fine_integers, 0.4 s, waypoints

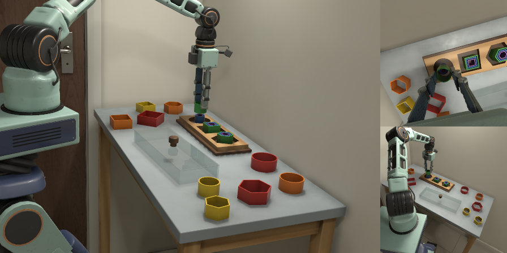R 642 29 97, 0 0 -100, -34 -94 -1, 43. Base. Camera -462 -1088 522, 65 69 -31, 74 -67 6
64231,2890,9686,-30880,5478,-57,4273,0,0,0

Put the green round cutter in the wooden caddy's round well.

64227,2903,9309,-30885,5470,-80,3967,-18,-16,0
